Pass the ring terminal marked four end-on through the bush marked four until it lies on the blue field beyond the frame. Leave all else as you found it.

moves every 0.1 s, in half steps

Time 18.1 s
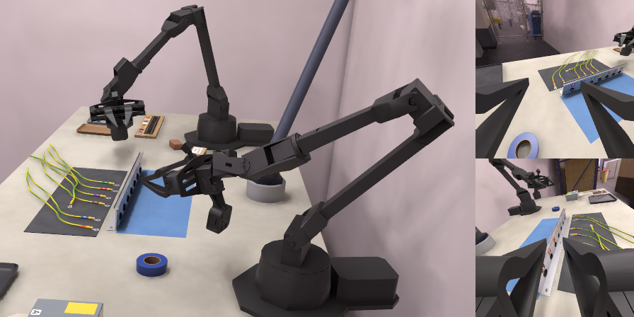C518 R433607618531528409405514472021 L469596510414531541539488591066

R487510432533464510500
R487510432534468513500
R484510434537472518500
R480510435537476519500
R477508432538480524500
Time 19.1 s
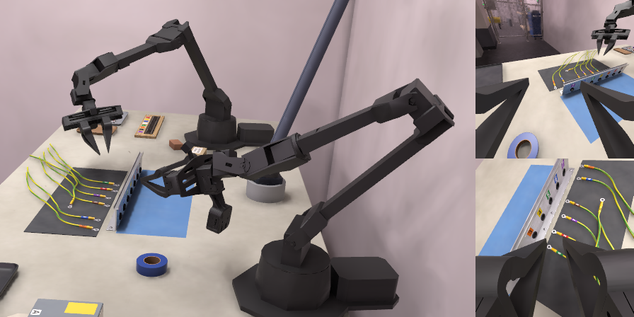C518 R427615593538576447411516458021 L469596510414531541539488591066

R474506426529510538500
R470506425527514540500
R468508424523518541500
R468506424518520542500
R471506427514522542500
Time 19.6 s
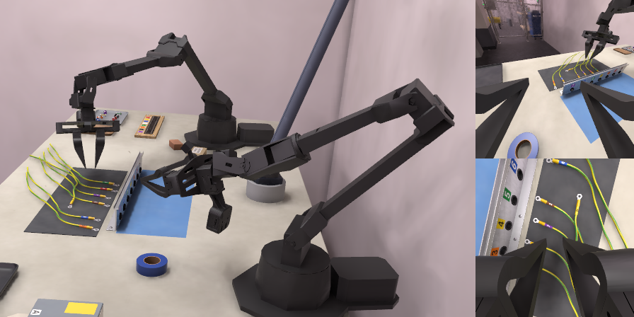C518 R422621578510593464404499472021 L469596510414531541539488591066

R473506430512524543500
R476506434506526542500
R479508439503524539500
R484504448499520535500
R485498460499516526500
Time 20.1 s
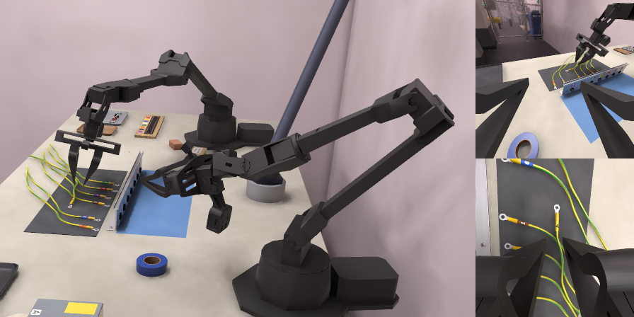C518 R419627567481594472403477489021 L469596510414531541539488591066

R489488473496510520500
R491482484
hold
hold
R496482491
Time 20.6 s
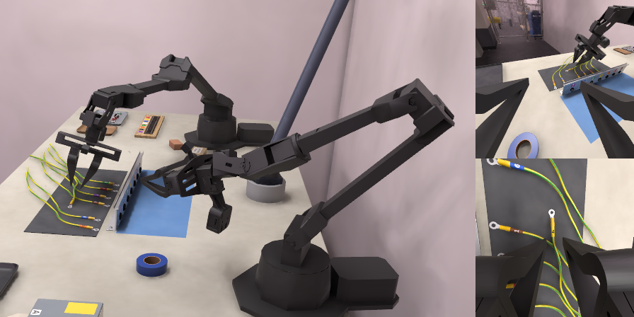C518 R418627566475593472404472492021 L469596510414531541539488591066

R492494486495502503500
R489508482
R487514483493504503500
R489514486
R488506487
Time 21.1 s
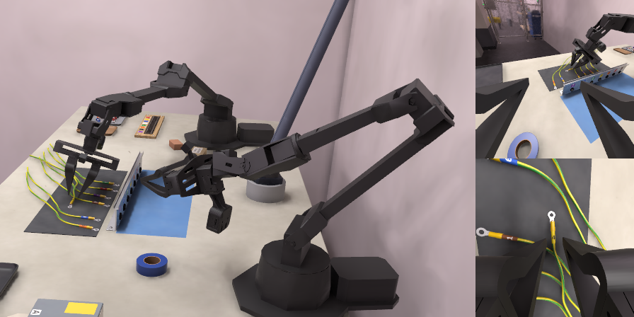C518 R417633564475593472404472493021 L469596510414531541539488591066

R490504490
hold
R491488492
hold
hold
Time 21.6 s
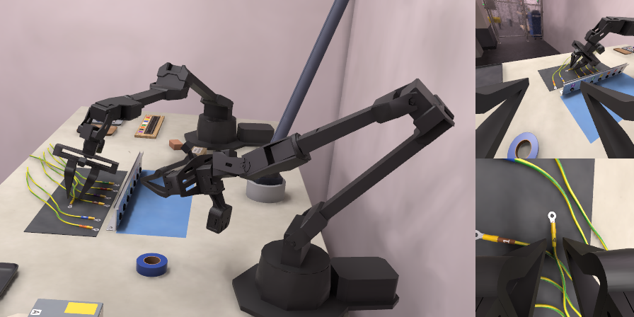C518 R417635563474592472404471493021 L469596510414531541539488591066

R493486495496502501479
R493484495
hold
hold
hold
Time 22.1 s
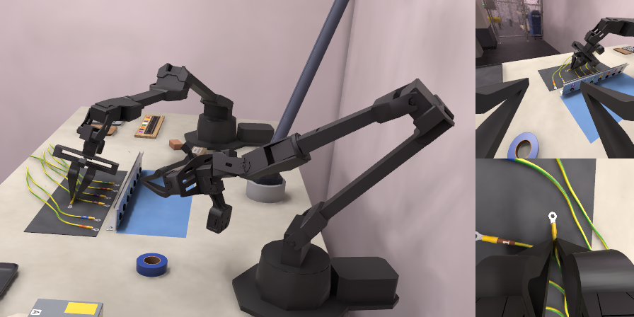C518 R417635563475592472404472494004 L469596510414531541539488591066

R493474495
R495446495493500503500
R499416494491498504500
R501400494
R503388494
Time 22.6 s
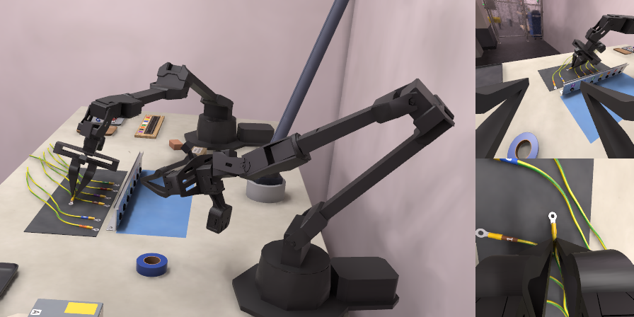C518 R417632564475593472404472493004 L469596510414531541539488591066

R504398493
R502416490
hold
hold
R500438490489492506500 L496490501502500502460
R501442494489484506500
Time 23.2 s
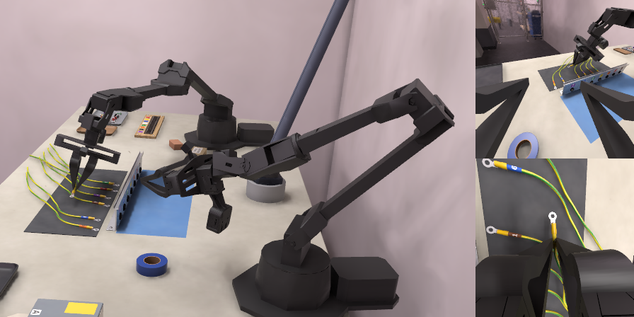C518 R418629564475593472404472493004 L469596510414531541539488591062

R502444498489472506500
R502444502489462504500 L496490501
R501442506489456504500
R500442508487454504500
R503442507487454504500
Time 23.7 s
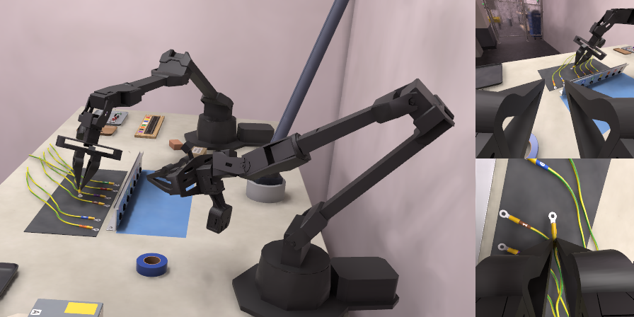C518 R420629565482593467409472470004 L469596510414531541539488591026

R507442505487452504500
R509444506489452504500
R511444508489452504500 L497490504
R509444508489452504500 L495490515502504498500
R508446510489452502500 L493490533504506493500
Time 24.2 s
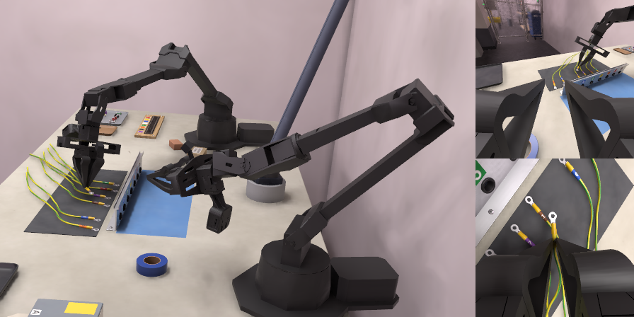C518 R423628568497592461428471437004 L469596510414531541539488591026

R508448510489452502500 L490496559504510480500
R511452508489452502500 L486504581501514472500
R511460508489452502500 L485512599499514461500
R511468508489452502500 L484518611494512456500
R509476508491450502500 L487522620488508455500
